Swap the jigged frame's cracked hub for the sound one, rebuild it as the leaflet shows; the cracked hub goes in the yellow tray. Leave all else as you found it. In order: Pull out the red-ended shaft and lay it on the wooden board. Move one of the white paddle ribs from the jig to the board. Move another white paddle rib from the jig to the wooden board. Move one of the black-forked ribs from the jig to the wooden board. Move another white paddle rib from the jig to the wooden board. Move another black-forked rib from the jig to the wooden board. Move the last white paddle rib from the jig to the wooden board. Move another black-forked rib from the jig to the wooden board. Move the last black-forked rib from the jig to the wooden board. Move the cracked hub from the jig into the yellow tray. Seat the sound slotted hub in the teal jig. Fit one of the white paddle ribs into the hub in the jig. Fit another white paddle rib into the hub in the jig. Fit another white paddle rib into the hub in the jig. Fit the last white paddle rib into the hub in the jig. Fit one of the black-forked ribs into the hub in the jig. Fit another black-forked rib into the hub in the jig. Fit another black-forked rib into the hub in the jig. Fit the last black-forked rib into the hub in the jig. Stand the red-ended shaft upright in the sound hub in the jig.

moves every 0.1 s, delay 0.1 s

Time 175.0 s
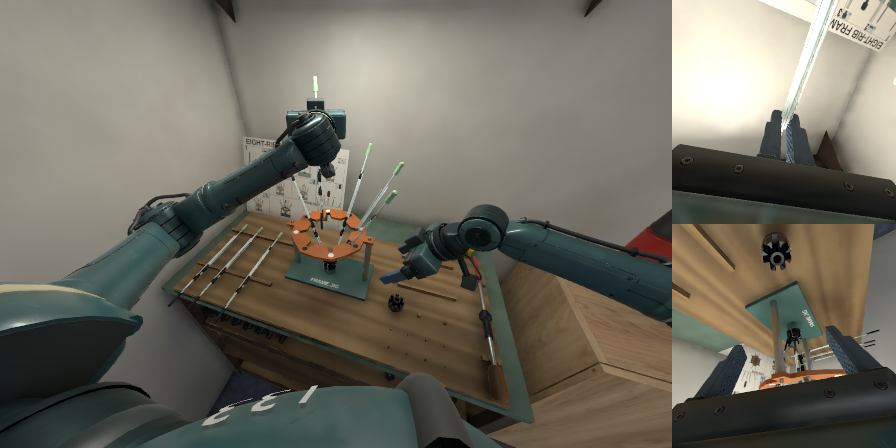C540 R530606338452582532444501417096e610556268 L486537395492508599400500492008e424565325 E519540

hold
L496497500498500499500
L490494499496500499500
L479490496494499499500
L469490494491498499500
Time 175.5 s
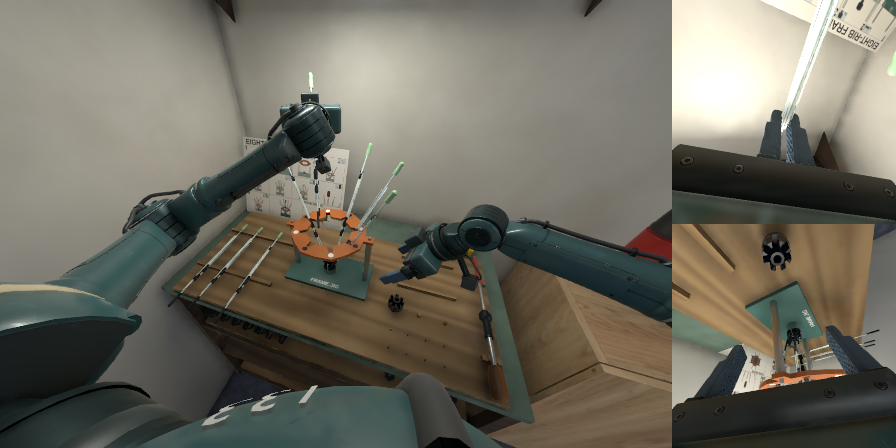C540 R530606338452582532444501417096e610556268 L481534394492513599400500492008e422564325 E519540

L458495493488499499500
L449503494486500499500
L448516497485501499500
L453528500485503499500e459498476
L458537502485504499500e458498472
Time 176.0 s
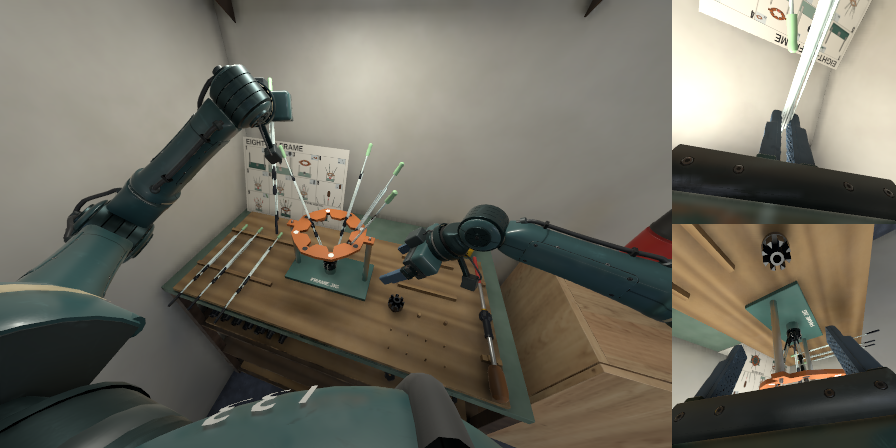C540 R530606338452582532444501417096e610556268 L456539392494538592400500493008e403561317 E519540

L463542504486506499500
L468546505487507500500
L471549506487507500500
L473550505487507500500
L475551505488507500500
